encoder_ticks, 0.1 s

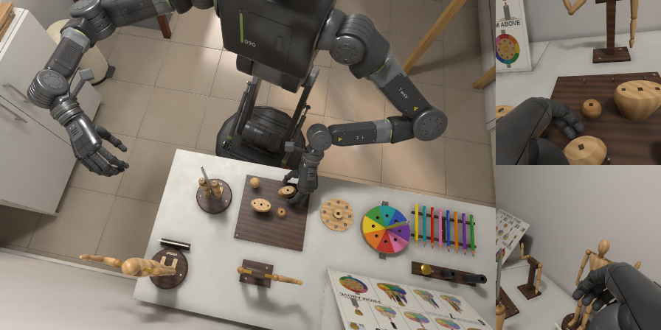R joints 73 54 -57 85 121 -57 -19, 535 -184 313, -6 56 -82, 68 62 38, 50, tips 15 14 125, 21 79 126, 4 80 125, -12 80 122, -27 82 109. L joints 8 63 -48 135 -1 -70 118, 351 237 31, 28 -36 -89, -79 -61 0, 54, tips 15 -12 125, 24 -81 125, 6 -81 125, -10 -40 66, -21 -39 59. Torso joints 321. Base. Camera 645 222 1033, -30 -14 -94, -43 90 0
2878,2662,1397,3017,3425,1398,1828,50,15,14,125,21,79,126,4,80,125,-12,80,122,-27,82,109,2139,2768,1497,3585,2042,1247,3391,54,15,-12,125,24,-81,125,6,-81,125,-10,-40,66,-21,-39,59,321,0,0,2048

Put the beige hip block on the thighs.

2878,2662,1398,3017,3425,1398,1828,50,15,14,125,21,79,126,4,80,126,-12,80,122,-27,82,109,2133,2764,1495,3578,2032,1252,3394,54,15,-12,124,24,-81,125,7,-81,125,-10,-40,66,-21,-39,59,321,0,0,2048
